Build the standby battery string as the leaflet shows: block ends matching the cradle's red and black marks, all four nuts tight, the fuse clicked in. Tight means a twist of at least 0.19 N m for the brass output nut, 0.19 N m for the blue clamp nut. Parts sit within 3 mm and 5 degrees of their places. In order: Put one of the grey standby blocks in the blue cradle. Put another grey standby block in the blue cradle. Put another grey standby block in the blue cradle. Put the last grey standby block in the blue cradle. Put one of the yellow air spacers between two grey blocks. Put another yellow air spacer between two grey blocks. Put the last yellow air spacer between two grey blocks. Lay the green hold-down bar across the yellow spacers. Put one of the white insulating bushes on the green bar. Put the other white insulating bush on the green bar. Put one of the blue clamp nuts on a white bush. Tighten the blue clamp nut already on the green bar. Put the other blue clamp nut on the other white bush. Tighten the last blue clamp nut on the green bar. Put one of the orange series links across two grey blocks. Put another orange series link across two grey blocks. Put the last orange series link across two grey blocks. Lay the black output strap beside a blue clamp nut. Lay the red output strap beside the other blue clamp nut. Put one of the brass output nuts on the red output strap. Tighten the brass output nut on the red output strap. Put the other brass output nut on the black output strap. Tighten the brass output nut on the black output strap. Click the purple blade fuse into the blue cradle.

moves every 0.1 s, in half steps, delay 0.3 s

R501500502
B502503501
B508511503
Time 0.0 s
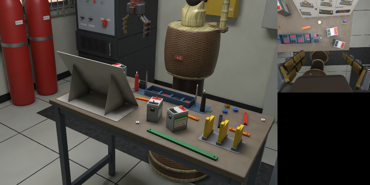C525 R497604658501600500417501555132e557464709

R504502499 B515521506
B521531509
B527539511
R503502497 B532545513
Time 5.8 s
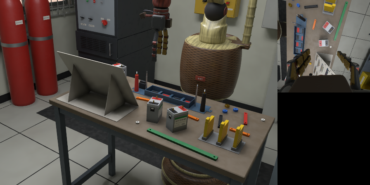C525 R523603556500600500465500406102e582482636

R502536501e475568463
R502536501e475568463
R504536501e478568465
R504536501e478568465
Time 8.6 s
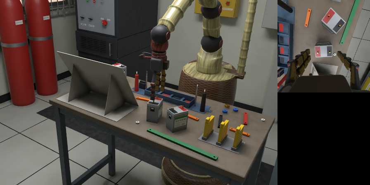C525 R524647556500600499465499406102e582528637

R501550502
R503556503500498500500
R504552501500498500462
R504538501
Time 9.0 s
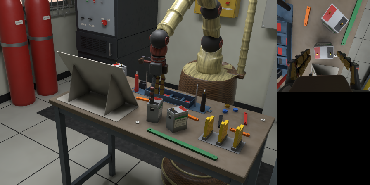C525 R523655556500600501465501406102e580531634

R502524501
R503512503
hold
hold
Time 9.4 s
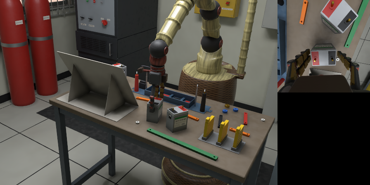C525 R523664556501600501466501406101e578535631

hold
hold
hold
hold
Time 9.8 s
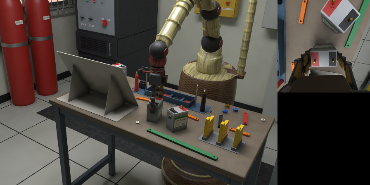C525 R523664556500600501466501406079e578535631

hold
hold
R502492501
R503482503
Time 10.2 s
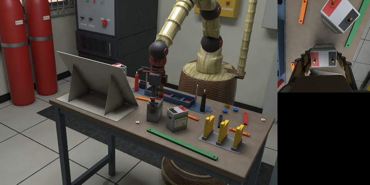C525 R523664556500600500466501406078e578535631

R503468503
R504452505
R511436524499502502500
R518422551499504502500
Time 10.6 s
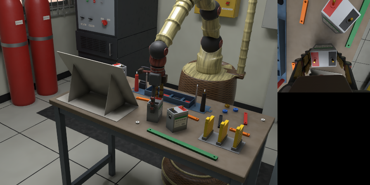C525 R523663557501600501466501406078e578534632

R523430579500508500500
R527452598500512500500
R529470606502514499500
R529472606502516499500
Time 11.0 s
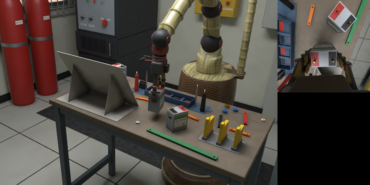C525 R526649566500600500463500407078e585524643

R529472606502518499500
R531474608502516499500
R532476609502514499500
R531482608502512499500
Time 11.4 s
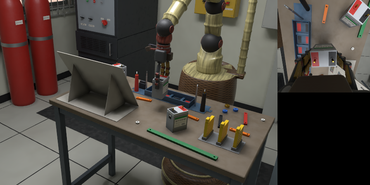C525 R532644589500600500452499412078e594516660

R527502592502508499500
R519522571502504499500
R512530542
R505528517
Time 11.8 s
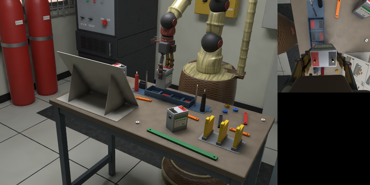C525 R539642612499600499444499417078e605512675

R503522503
R502514501
R503506503
R503500503
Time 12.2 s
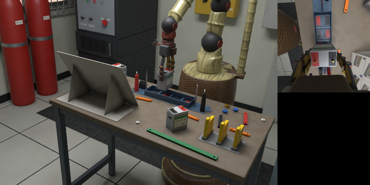C525 R540650617500600500444500417078e604513675

hold
hold
hold
hold
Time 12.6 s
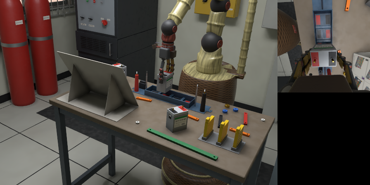C525 R540652617500600500444500417078e603513674

hold
R504494499
R503496497
R503500497
R502502499
R502504501
R502504501
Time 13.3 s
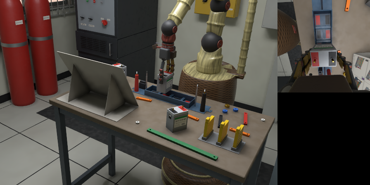C525 R540653617500600501444500417078e602514673

R505504503
R502504501
R502504501
R502504501
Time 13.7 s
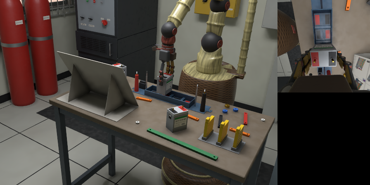C525 R540655617500600500444500417078e601514672

R502504501
R502504501
R502504501
R502502501
